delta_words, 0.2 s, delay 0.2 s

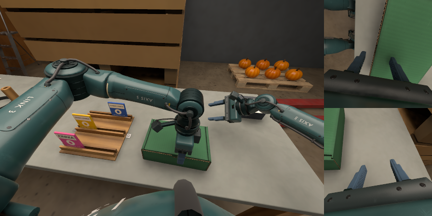R 238 413 443, -65 61 46, 15 -49 86, 61. L 67 403 230, -1 100 -4, 19 4 98, 62. Base. Head 9 41. Camera 489, 0 66 75, 100 0 0

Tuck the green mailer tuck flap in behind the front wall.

R right 96 up 8 near 18 tipaway 16 tipright 2 close 11 L left 1 down 2 near 1 tipnear 6 tipleft 1 open 3 B500500500 E500500
